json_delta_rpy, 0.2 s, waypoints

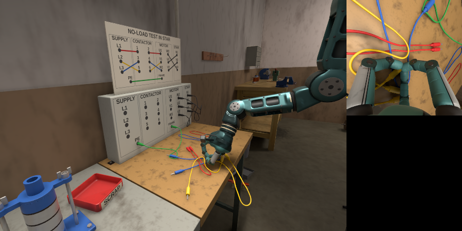R 440 78 8, 53 -6 -85, 33 -90 27, 1, tips 0 -13 136, 1 1 135, -11 6 135. Base. Camera 194 667 381, 55 -79 -27, -82 -57 -4

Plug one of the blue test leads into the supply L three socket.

{"arm": {"position": {"x": 3.9, "y": -9.2, "z": 14.0}, "rotation": {"roll": -0.1, "pitch": 0.0, "yaw": -0.2}, "grip": 0.00, "thumb": {"thumb_x": 0.0, "thumb_y": 4.2, "thumb_z": -0.5}, "index": {"index_x": -2.5, "index_y": -1.5, "index_z": -0.4}, "middle": {"middle_x": 3.3, "middle_y": -2.2, "middle_z": -1.5}}, "base": {"forward": 0.2, "left": 0.0, "turn_left": 0.0}}
